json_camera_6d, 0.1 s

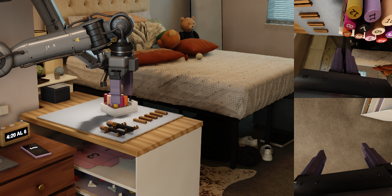R -74 -8 1316, 0 96 27, 28 -25 93, 94. L -89 -59 2152, 56 57 60, -61 -21 76, 11. Base. Camera 1460, 0 -96 -27
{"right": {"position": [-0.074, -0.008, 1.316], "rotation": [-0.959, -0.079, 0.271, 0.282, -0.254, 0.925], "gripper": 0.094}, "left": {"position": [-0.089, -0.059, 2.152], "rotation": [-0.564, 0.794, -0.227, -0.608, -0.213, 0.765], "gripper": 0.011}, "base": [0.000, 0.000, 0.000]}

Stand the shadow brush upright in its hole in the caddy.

{"right": {"position": [-0.074, -0.008, 1.316], "rotation": [-0.959, -0.079, 0.271, 0.282, -0.254, 0.925], "gripper": 0.094}, "left": {"position": [-0.085, -0.060, 2.155], "rotation": [-0.573, 0.786, -0.231, -0.608, -0.218, 0.764], "gripper": 0.007}, "base": [0.000, 0.000, 0.000]}
